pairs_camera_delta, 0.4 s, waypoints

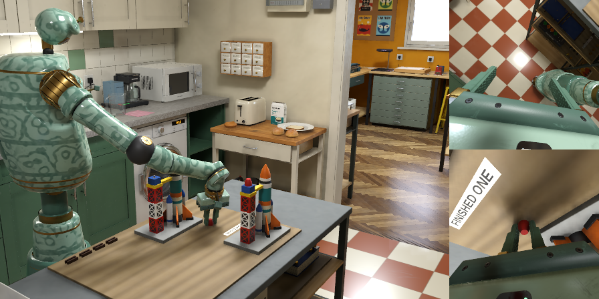R -53 265 1765, -11 87 48, -91 11 -41, 23. L -609 -136 2278, 50 84 20, -8 27 -96, 110. Base. Camera 759, 0 -96 -27

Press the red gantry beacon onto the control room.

R: position x=-56 y=-135 z=-63 rotation rx=+0.0 ry=-8.4 rz=-2.6 grip=-22 | L: position x=+0 y=+0 z=+0 | base forward=+0 left=+0 turn_left=+0.0
